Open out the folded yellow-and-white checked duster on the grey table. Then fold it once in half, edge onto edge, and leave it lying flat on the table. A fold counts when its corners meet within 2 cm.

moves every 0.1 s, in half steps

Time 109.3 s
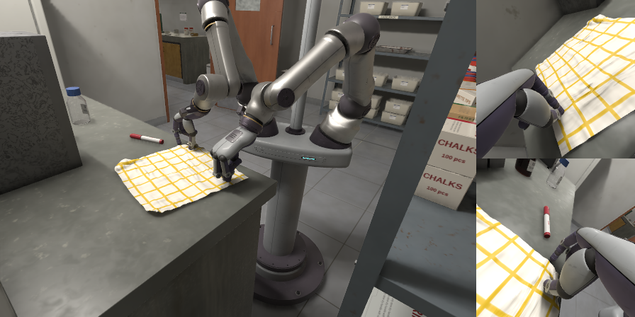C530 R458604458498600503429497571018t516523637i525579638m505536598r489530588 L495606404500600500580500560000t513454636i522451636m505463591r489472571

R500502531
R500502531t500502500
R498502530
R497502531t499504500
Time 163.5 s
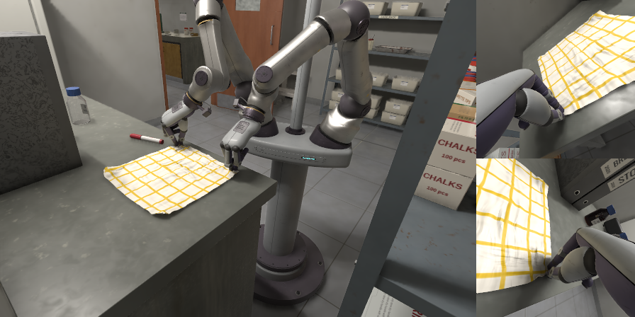C530 R450604459498596528403505478000t517544638i523556639m506535591r489528570 L500605417500600501562499579000t517458638i522449637m505465592r489472571

Rm500498495
Lm500502495
Rm500498495
Lm500502495
hold
Rm500499495 Lm500502495
hold
Lm500502495
Rm500499495
hold
Rm500499495 Lm500501495
Rm500499495
Rm500499495
Rm500499495 Lm500501495
Rm500499495
Rm500499495 Lm500501495
Rm500499495 Lm500501495
Lm500501495
Lm500501495
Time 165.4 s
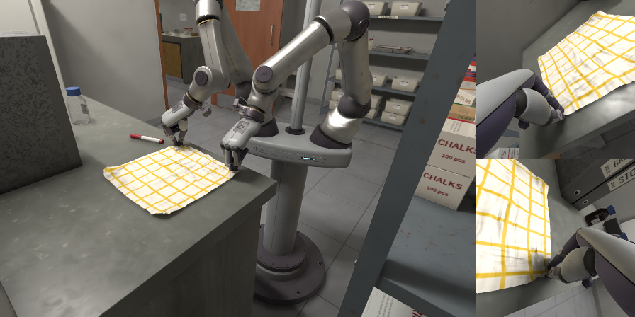C530 R450604459499596528403505478000t517544638i523556638m505534584r489528570 L500605417500600501562499579000t516458638i522449637m506466586r489472571

Rm500499496 Lm500501495
Lm500501495
R502500501 L501502498m500501495
R502492501m500499496 L500492497m500501495
R500480497 L500480497
R498468496t501515495i499488495 L497468497
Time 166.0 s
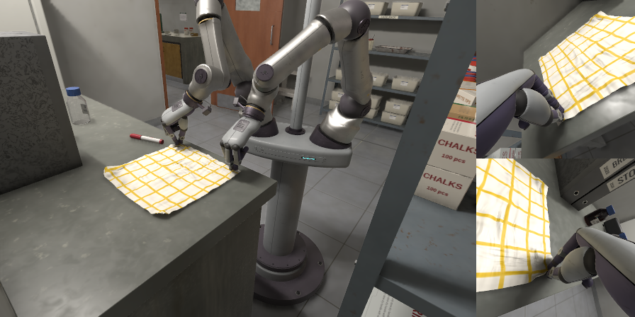C530 R450602459499596528403505478000t517544638i523556638m506534584r489528570 L500603417500600501562499579000t516458638i522449637m505466584r489472571

R497468497t500511497i499492497 L497466497m500501496
R497472497m500498497r500500501 L497472497m500501496
R500482497m500498498r500501502 L498482499t501495499i500496502m500502498r500500501
Rm500499499 Lt500496499i500495502m500500505r500499507
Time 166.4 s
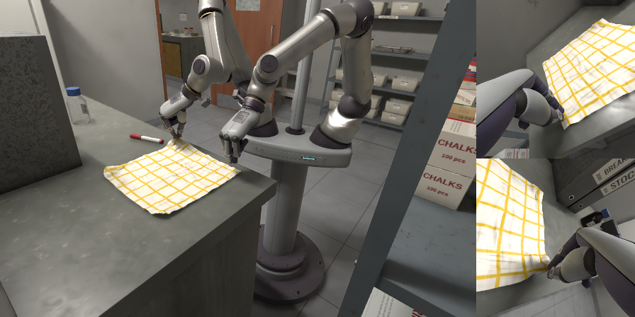C530 R450596459499596528403506478000t516544638i523557639m505533584r489528571 L500598417500600500562499579000t516458638i522448637m505467584r489472571

R500498500r500500502 Lm500499509r500499511
Rm500499499 Lm500498510r500498512
Lt500496498i500501499m500498510r500499509
Lm500498509
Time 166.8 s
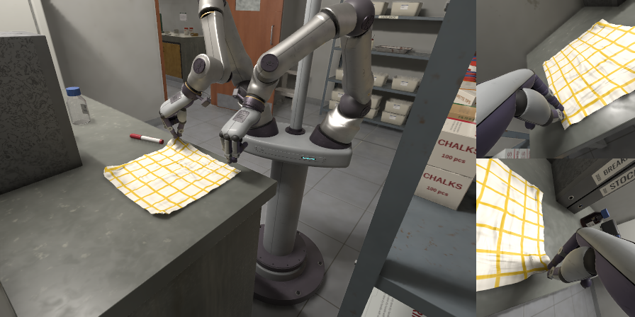C530 R450596459499596528403506478000t516544638i523557639m506533584r489528573 L500597417500600501562499579000t517456638i523444638m505466590r489470584

Lt500495498i500503499
Lt499494498i500505498m500499503r500500499
Lt499499499i500500499m500499503r500500499
Lt499509500i501490501m500499504r500499501
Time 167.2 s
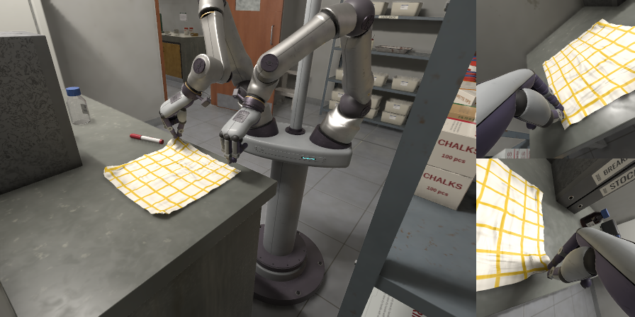C530 R450596459499596528403506478000t516544638i523557639m505533584r489528573 L500597417500600501562499579000t517456637i523444638m505466592r489470585

Lt499516500i502482501m500499504r500499503
Lt498517500i501484500r500499503
Lt498511500m500499504
Lm500499504r500500501
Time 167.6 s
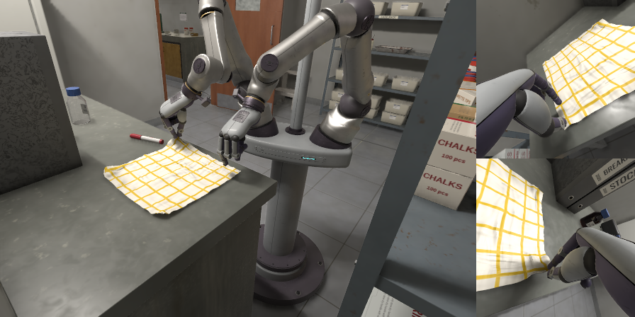C530 R450596459499596528403506478000t516544638i523557639m506533584r489528573 L500597417500600501562499579010t516472637i524426638m505465596r489469588

Lt500501500m500499503
hold
Lt501499500
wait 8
L499512504499500502500t500503500i500498500
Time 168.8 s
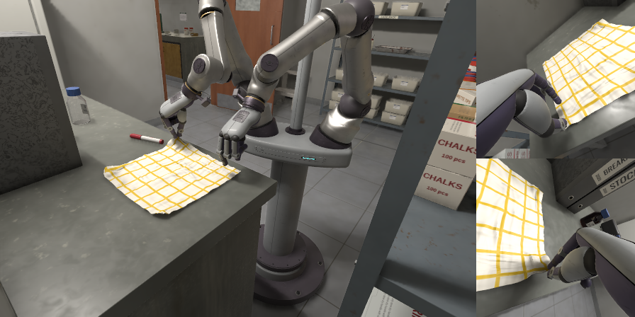C530 R450596459499596528403506478000t516544638i523557639m506533584r489528573 L500597417500600501562499579011t517472637i525426638m505464599r489469588

L499526510497500503500
L499534510495500503500i500498500
L499534507
L499528504
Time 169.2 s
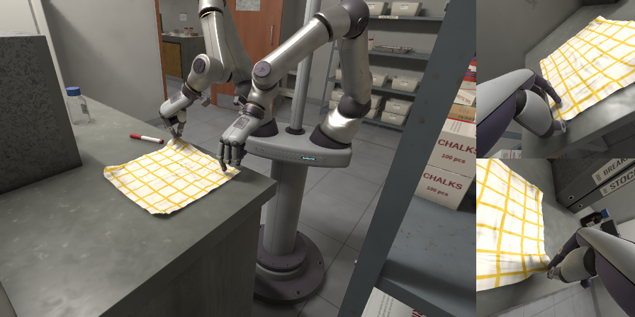C530 R450596459499596528403506478000t516544638i523557639m506533584r489528573 L500604418498600498562503579015t517475637i525423638m506464599r489469588

L499518502
hold
hold
hold
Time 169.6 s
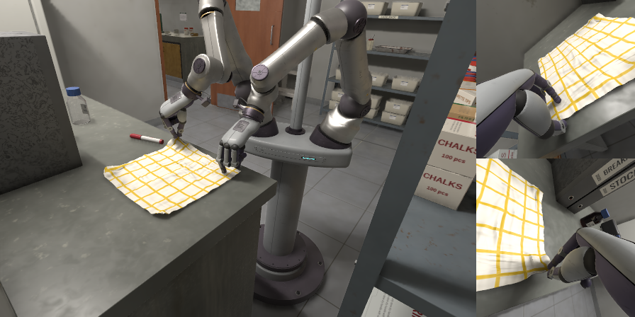C530 R450596459499596528403506478000t516544638i523557639m505533584r489528573 L499605419498600498562503579015t516475637i525423638m506464599r489469588

Lt501495500i500505500
L501504498
hold
Lt501495500i500505500
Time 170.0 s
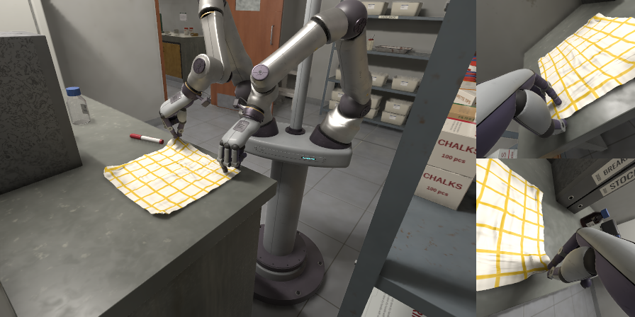C530 R450596459499596528403506478000t516544638i523557639m505533584r489528573 L500605419499600498562502579010t516473637i524428638m506464599r489469588

Lt500495500
Lt500495500i499505500
Lt500494500i499505500
Lt500494500i499505500
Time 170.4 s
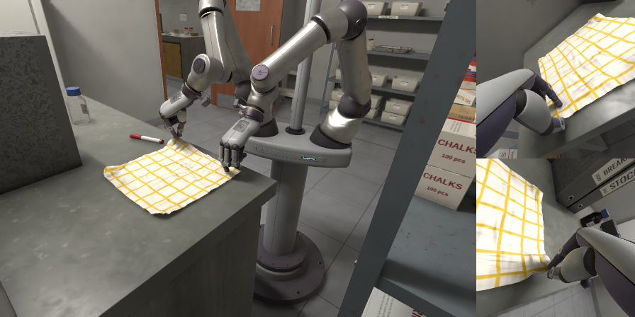C530 R450596459499596528403506478000t516544638i523557639m505533584r489528573 L500605419499600498562502579004t516470637i524434638m505464599r489469588

Lt500494500i499505500
Lt500493499i499505500
Lt500492499i499505500
Lt500492499i499505500
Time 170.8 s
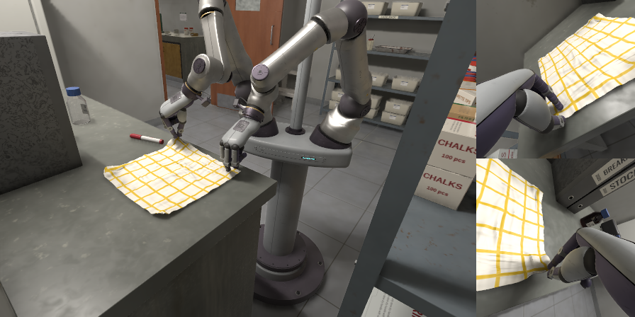C530 R450596459499596528403506478000t516544638i523557639m505533584r489528573 L500605419499600498562502579000t516466637i523441638m506464599r489469588

Li499505500
Lt500493499i499505499
Lt500492499i499505498
hold
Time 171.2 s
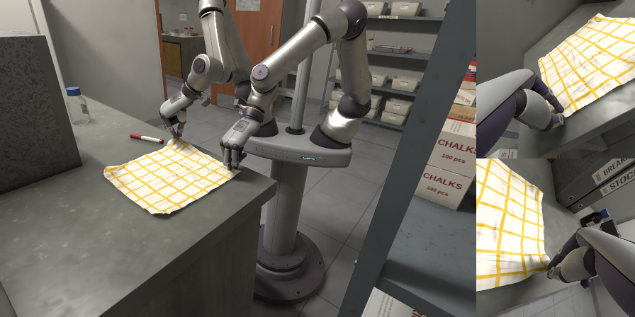C530 R450596459499596528403506478000t516544638i523557639m506533584r489528573 L500605419499600498562502579000t516463638i523447637m505463599r489469588

Lt500492499
Lt500492499
Lt500491499i500500501
Lt500490499
L500504500t500489499i500501500
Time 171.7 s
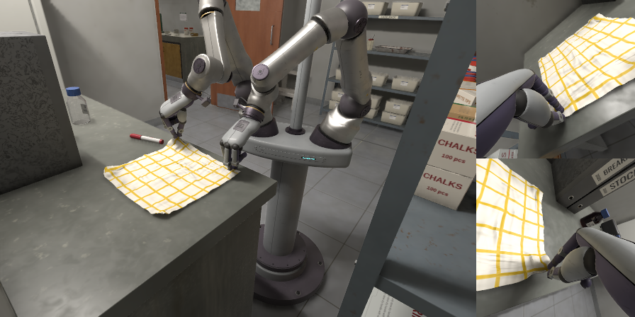C530 R450596459499596528403506478000t516544638i523557639m505533584r489528573 L500605419499600498562502579000t517461639i523447637m505462600r489469588

L498496499500500500500t500488498
L497486495501500498500t500490497
L497472495t500487495i499507497m500502496r500501498
L497466495501500498500t501483493i499514494m500502495r500502495
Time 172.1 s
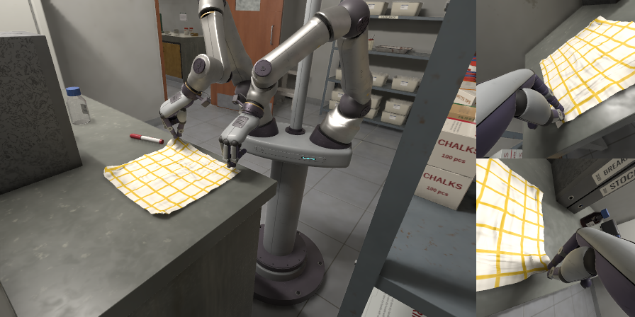C530 R450596459499596528403506478000t516544638i523557639m505533584r489528573 L499601418499600499562501579000t517457638i523446638m506463599r489470587

L497470495t501479492i499517492m500502495
L498476496503500500500t501480493m500502495r500501495
L498486499t500488496i499507497m500502495r500501495
Lt500494498i500501499m500502495r500501495
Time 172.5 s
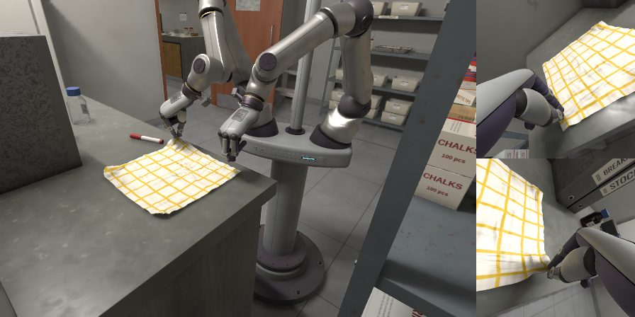C530 R450596459499596528403506478000t516544638i523557639m506533584r489528573 L499597417500600500562500579000t517456637i523446638m505463598r489472581

Lr500501495
Li500502499m500502495r500500497
L500500500500502500500t499495498i500502499m500501496r500499498
L501502496500508500500t499501499i500497501m500502497r500499502
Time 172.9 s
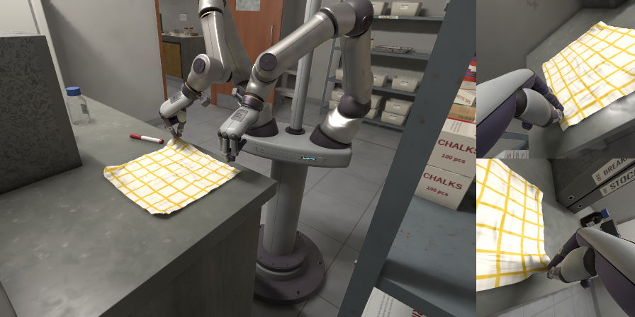C530 R450596459499596528403506478000t516544638i523557639m506533584r489528573 L499597417500600500563500578000t517456637i523444638m505463597r489472577

L499504492500514500500t499511500i501487502m500501500r500498508
L499506489501518498500t499518500i502480501m500501501r500498510
L501506490501518498500t498517500m500500502r500498509
L500502494i501491499
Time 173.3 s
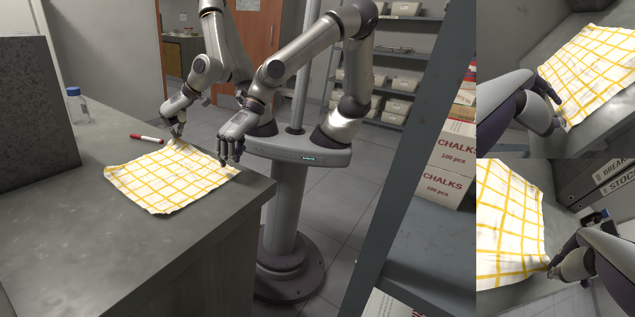C530 R450596459499596528403506478000t516544638i523557639m506533584r489528573 L499598415501600501572499570011t516472637i525425639m505464598r489469587

Lt500503500m500500501
hold
L500502500
L500512500
L500522500500502500500t500499500i500501500
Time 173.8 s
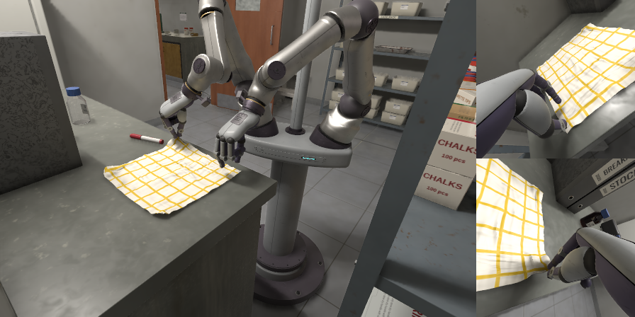C530 R450596459499596528403506478000t516544638i523557639m506533584r489528573 L498599415501600501572499570013t516474637i525424639m506464599r489469588

L500528500
L500530500500500500500
L500524500
L500514500
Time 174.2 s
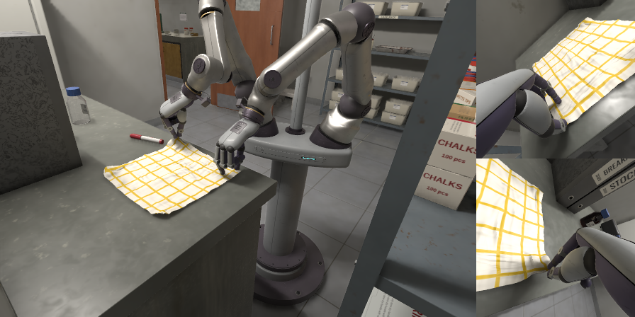C530 R450596459499596528403506478000t516544638i523557639m506533584r489528573 L498605415501600501572499569012t516473637i525425639m505464599r489469588

hold
hold
hold
L500502500501500498500t501497500i500504500
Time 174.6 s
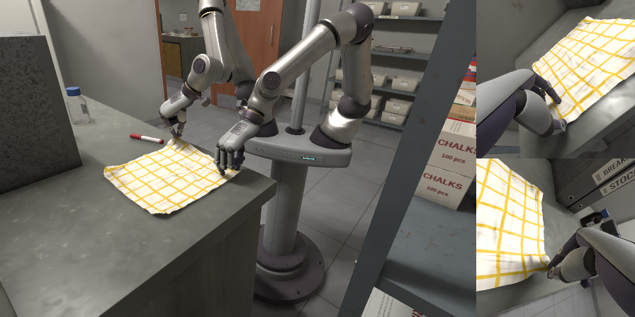C530 R450596459499596528403506478000t516544638i523557639m505533584r489528573 L498605415501600501572499569012t516473637i525425638m505464599r489469588

Lt500495500i499506500
Lt500495500i499506500
Lt500495500
Lt500494499i499508498m500501498r500501499
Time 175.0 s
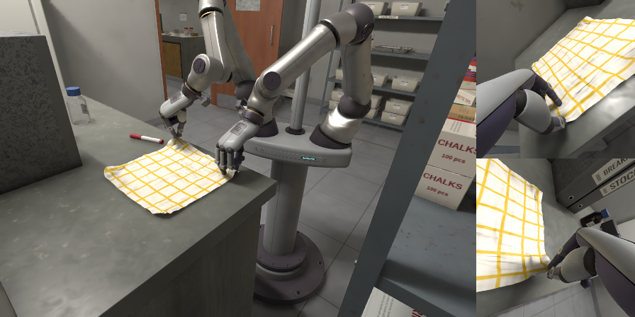C530 R450596459499596528403506478000t516544638i523557639m505533584r489528573 L498605415501600501572498569003t517467637i524431639m505464599r489469588

Lt501486496i499515495m500502495r500502495
Lt501485495i498517494m500502495
Lt501492497i500508497m500502495r500501495
Lt500499500i500500501m500502495r500501495
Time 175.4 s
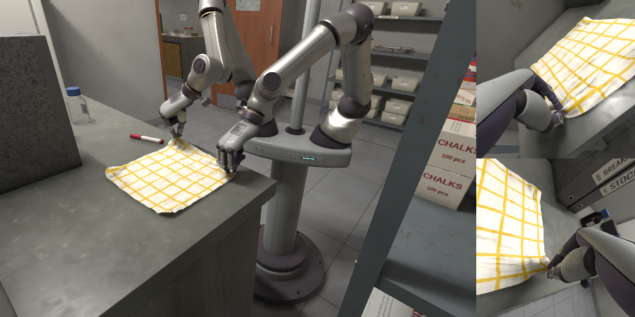C530 R450596459499596528403506478000t516544638i523557639m506533584r489528573 L499606415501600501572498569000t518459634i523443635m505465594r489471583

Lt499501501i500498501m500502495r500501495
Lm500502495r500501495
Lt500495499i500504499m500502495r500501495
Lt500491498i499507498m500502495r500501495
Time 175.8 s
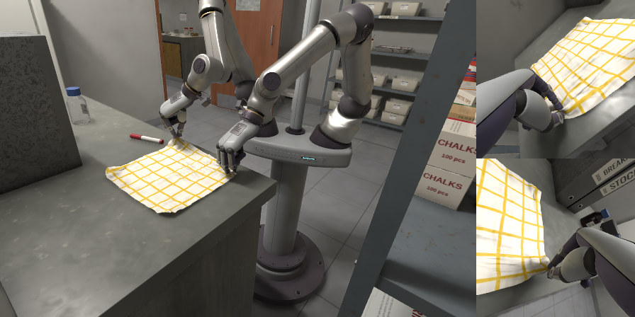C530 R450596459499596528403506478000t516544638i523557639m506533584r489528573 L498606415501600501572498569000t518459635i523443636m505467590r489472576

Lm500501495r500500495
Lt500491498i499507498m500501495r500500496
Lt500491497i499507497m500501495r500499497
L500498500i499508497m500501495r500500498
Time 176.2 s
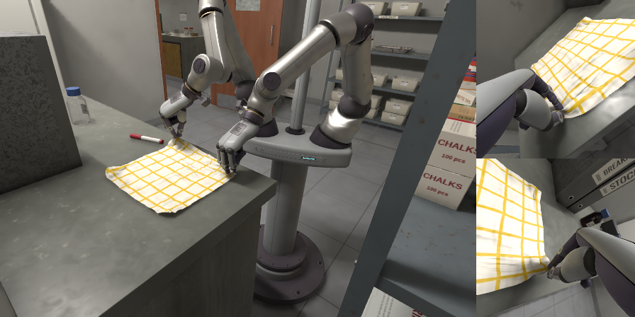C530 R450596459499596528403506478000t516544638i523557639m505533584r489528573 L498606415501600501572498569000t517459636i523443636m506467586r489472572

L500490500t500490497m500501495
L500480500500498500500m500501495r500500499
L502472501499496502500m500501495
L502466501499496502500i499509496m500500496
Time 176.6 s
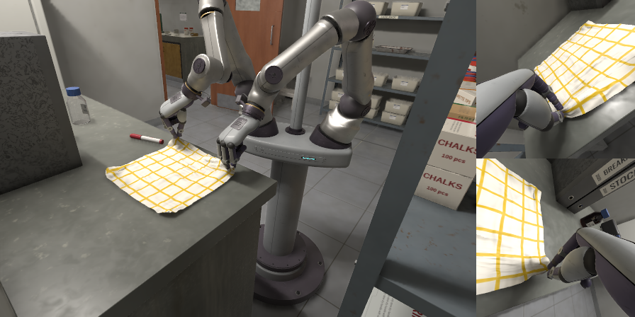C530 R450596459499596528403506478000t516544638i523557639m505533584r489528573 L499601415500600501571499571000t517458636i523443637m505468581r489472570

L500470500499498502500
L500476500499498502500
L500486500
hold
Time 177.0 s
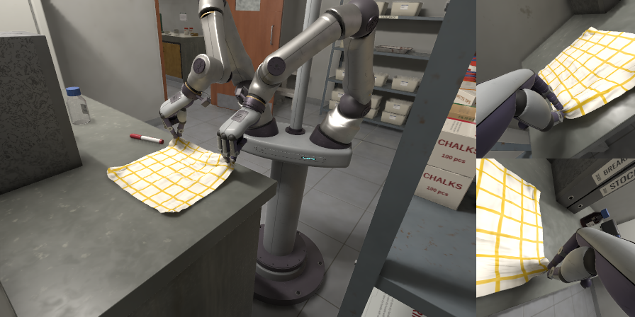C530 R450596459499596528403506478000t516544638i523557639m506533584r489528573 L499596415500600500570500571000t517458636i523443636m505468580r489472570

hold
hold
hold
R500488500497500500500 L500490503
R500474500 L500476503500498500500
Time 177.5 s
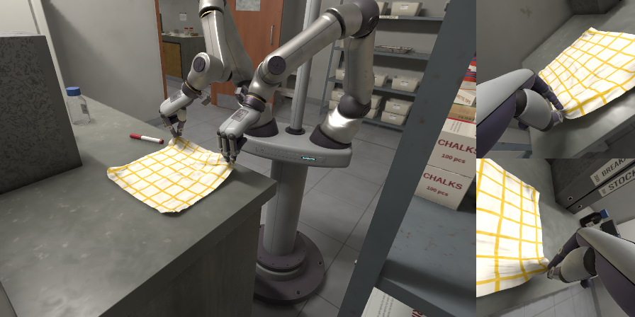C530 R450594459499596527403505477000t516544638i523557639m505533584r489528573 L499595416500600500570500572000t517458636i523443636m505468580r489472570

R502458501493500499500 L502458504
R503444500487498500500 L503448505500498500500
R503440500487498500500 L500442506500498500500
R498442496487498500500 L499446502
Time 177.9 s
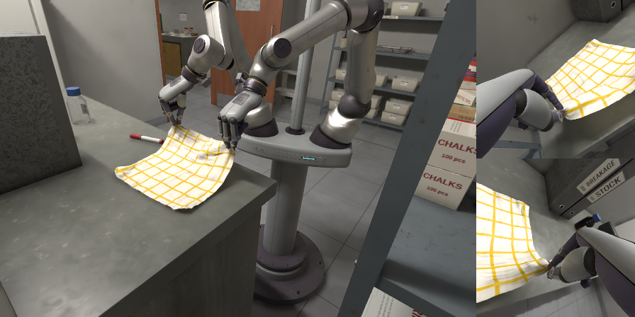C530 R450583458499598519403504476000t516544638i523557639m505533584r489528573 L499584416500600500569500573000t517458636i523443636m506468580r489472570

R496446492487498500500 L498452499500496500500
R492454488487498500500 L495460493
R482468477488498498500 L487476484500496500500
R473482467488498498500 L481492476
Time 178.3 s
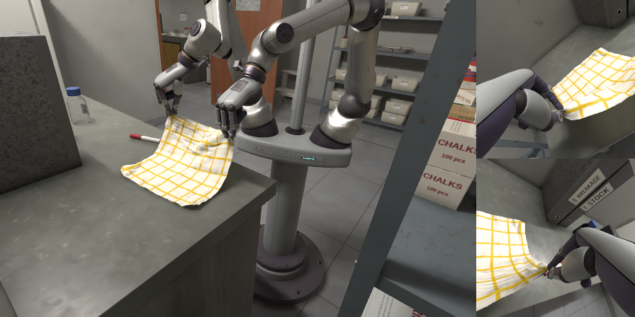C530 R448574454500600509403502474000t516544638i523557639m505533584r489528573 L497577414500600500567500575000t517458636i523443636m505468580r489472570

R464494456487498500500 L475506468500496500500
R463502453487498500500t501512496i499490496 L474510465500496500500
R471504463490498499500 L479512472
R479502475493498499500t501513496i499489496m500499497r500500499 L486508480500498500500
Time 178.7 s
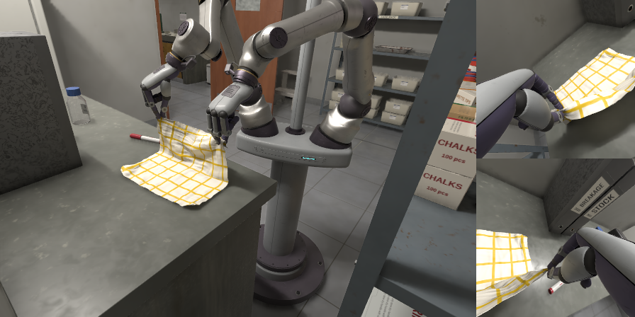C530 R441574445500600502404501473000t516544638i523557638m506533584r489528573 L492579408500600501565500576000t517458636i523443636m506468580r489472570

R490500487t501512496i499490496m500499496r500500498 L492504491
Rt500511497i499491497m500499497r500500499
R500500500499500502500t501511497m500499498
Rm500499499r500500501 L500500500
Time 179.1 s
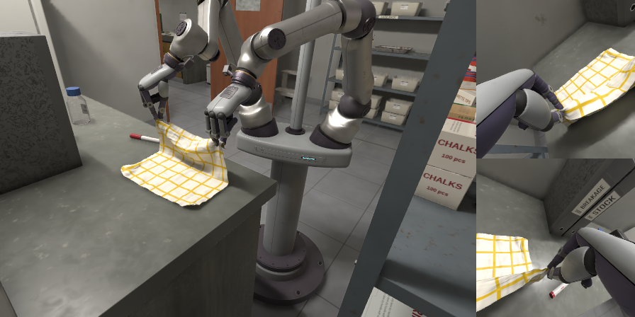C530 R440574444500600500404500472000t516543638i523556638m506533584r489528572 L491579407500600501565500576000t517458636i523443636m505468580r489472570

hold
Rr500500501
hold
hold
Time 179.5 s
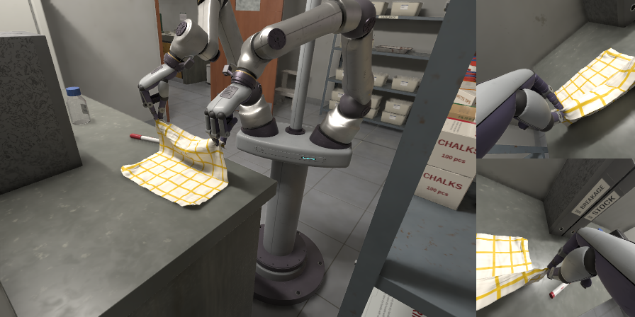C530 R440574444500600500404500472000t516543638i523556638m505533584r489528573 L491579407500600500565500576000t517458636i523443636m505468580r489472570

hold
hold
hold
R493506489 L495504491
R487510476500500497500 L490510478501498498500
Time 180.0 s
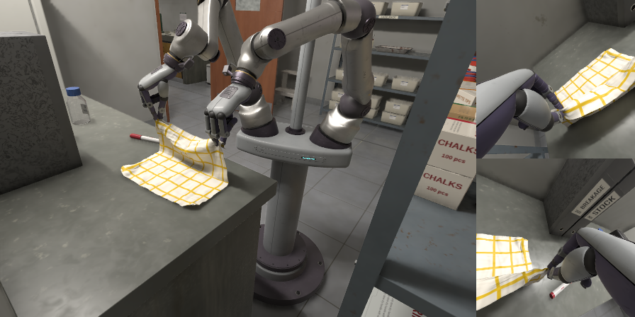C530 R439574443500600500404500472000t516543638i523556638m506533584r489528573 L491579406500600500565500576000t517458636i523443636m505468580r489472570

R477518459 L480518462503496497500
R469524447500500497500 L475520453503496497500
R464530441501500496500 L471524447504496495500t501490497
R465530442501500496500t501512496i499491496 L472526450505496497500
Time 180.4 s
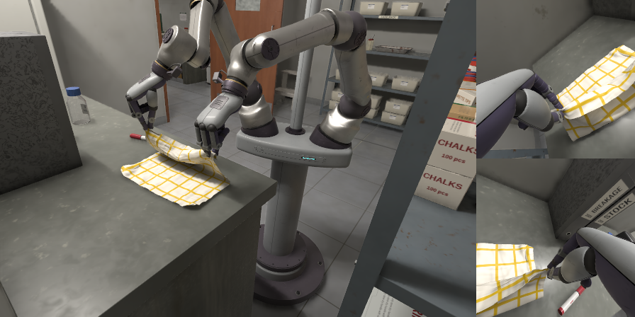C530 R433579433503600501404503472000t516543638i523556638m505533584r489528573 L486583397503600503562496578000t517458636i523443636m506468580r489472570

R469536447501500496500i499491497 L475532453505496497500
R472542453501500496500t501513496i499490496m500499498r500500499 L478534458503496497500
R474544460501500496500t501511497i499491497 L480534462503496497500
R477546462501500496500 L480536465504496498500
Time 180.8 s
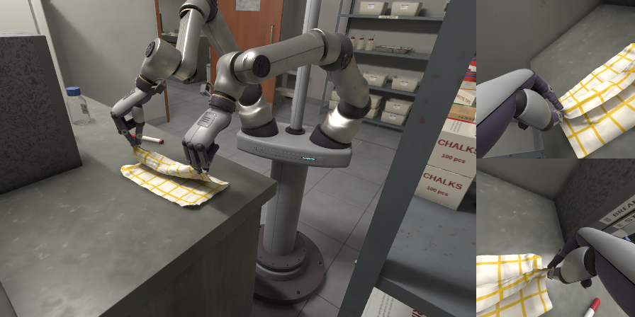C530 R427588422507600502404507473000t516544638i523557639m505533584r489528572 L481591387505600507560491580000t517458636i523443637m506468580r489472570

R482542469501500496500m500500499r500500501 L483534473504496498500
R485538474 L487532478503498497500
R489534483500500497500 L491530482503498497500
R492532488501500496500 L493528486503498497500
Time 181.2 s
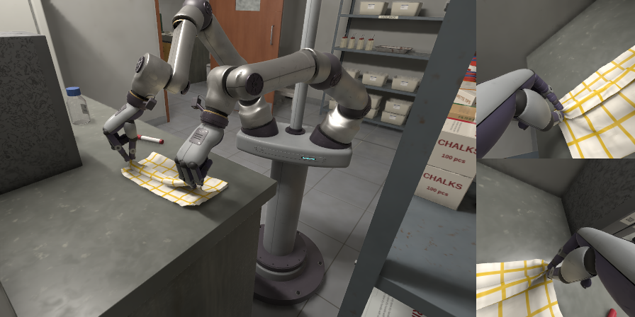C530 R424597417510599503404511473000t516544638i523556639m505533584r489528573 L478598382507599510558488580000t517458636i523443636m506468580r489472570

R495524491 L496520492501498498500
R496516492 L497514495
hold
hold
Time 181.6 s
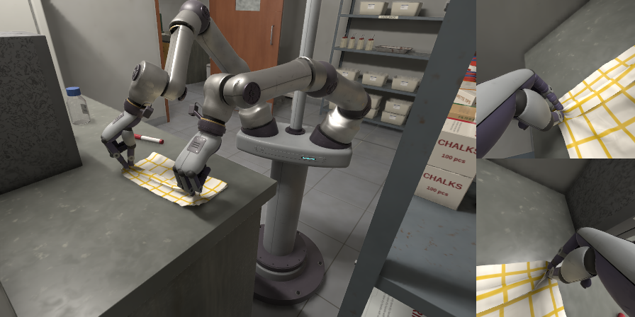C530 R423601415511599504405512473000t516544638i523556639m506533584r489528573 L477601381508599511557487581000t517458636i523443636m506468580r489472570

hold
R500500500
L500500500503500500500
L500502500t501491497i500507497m500500501r500500501
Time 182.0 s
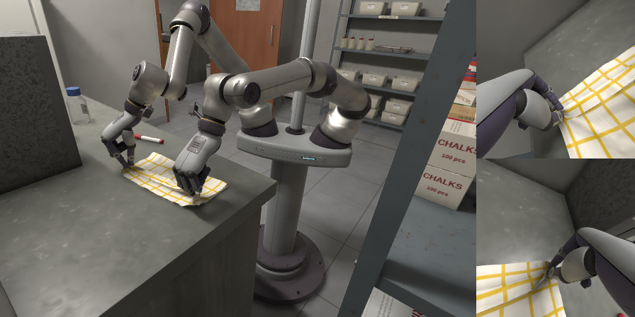C530 R423600415511599504405512473000t516544638i523556639m505533584r489528573 L477601381508599512557486581000t517458636i523443636m505468580r489472570

L500506500500500500500t500498499i500500499m500500506r500500508
L500506500t500505500i501492501m500497514r500498515
Lt499508501i501489502m500496516r500497515
L500498500t499509501i501490502r500497510
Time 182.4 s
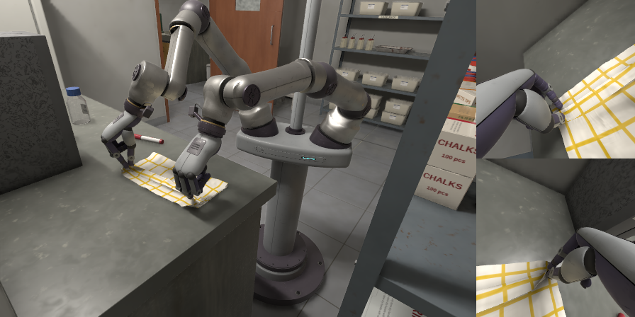C530 R423600415511599504405512473000t516544638i523556639m506533584r489528573 L477602381508599511557486581000t517463636i524434638m505465594r489470585

L500490500499500502500t499510501i501489501m500499506
L503478503495500503500i501493500m500499503
L506466508491500505500
L507462514489500507500
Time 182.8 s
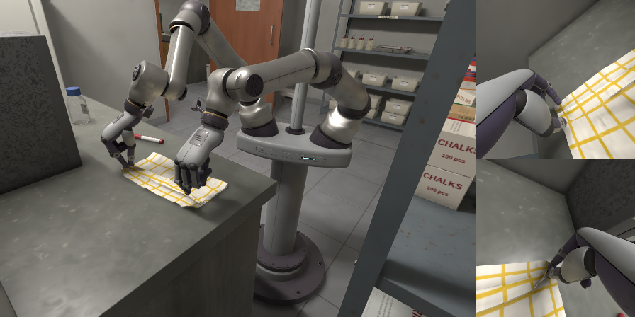C530 R423600415511599504405512473000t516544638i523556639m506533584r489528573 L478596382505600506558492581009t516471637i524426638m506464598r489469588

L508464515492500506500
L507474511495500506500
hold
L502498501
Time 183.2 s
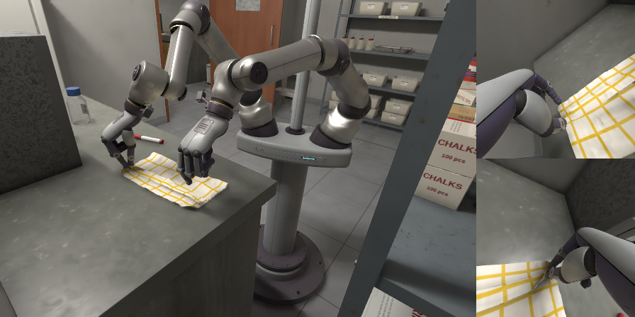C530 R423600415511599504405512473000t516544638i523556639m506533584r489528573 L479592384502600503558497582010t516471637i525426638m505464598r489469588

L500500500
hold
hold
L499510502493496502500t500503500i500498500
L500520503485490508500
